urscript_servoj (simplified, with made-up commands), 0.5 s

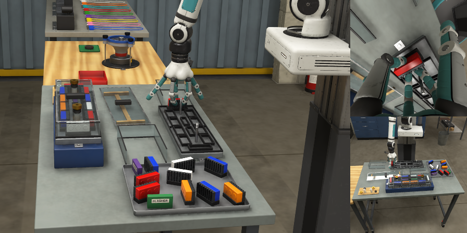R joints 23 43 121 -1 16 -117, 449 -165 906, 0 -1 -100, -10 99 -1, 24, tips 0 -20 147, 96 -31 143, 11 16 146, -12 16 146, -99 -32 140. Torso joints 836. Base. Camera 696 1819 1583, -11 -93 -35, -99 10 5
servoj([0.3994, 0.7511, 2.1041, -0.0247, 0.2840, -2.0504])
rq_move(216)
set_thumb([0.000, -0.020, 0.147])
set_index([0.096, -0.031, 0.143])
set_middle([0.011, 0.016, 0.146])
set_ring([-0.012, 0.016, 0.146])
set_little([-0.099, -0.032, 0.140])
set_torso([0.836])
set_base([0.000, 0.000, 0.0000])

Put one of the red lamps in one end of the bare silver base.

servoj([0.4017, 0.7516, 2.1045, -0.0171, 0.2853, -2.0604])
rq_move(207)
set_thumb([0.000, -0.025, 0.146])
set_middle([0.014, 0.018, 0.146])
set_ring([-0.014, 0.018, 0.145])
set_little([-0.100, -0.032, 0.141])
set_base([0.000, 0.000, 0.0002])
